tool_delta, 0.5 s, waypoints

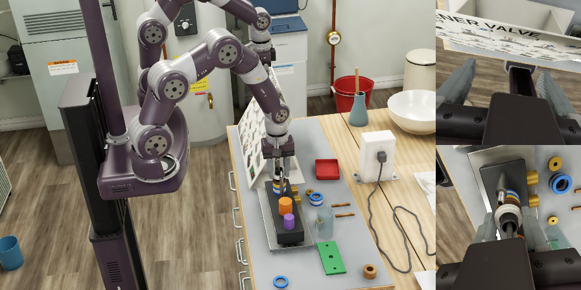R 101 985 1353, 0 100 0, 100 0 7, 39. L 81 818 1664, 0 100 0, 7 0 -100, 94. Base. Camera 1131, -5 54 84, 100 9 0

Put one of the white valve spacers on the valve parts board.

R494511425500500500494 L499500500500500500500 B500500500
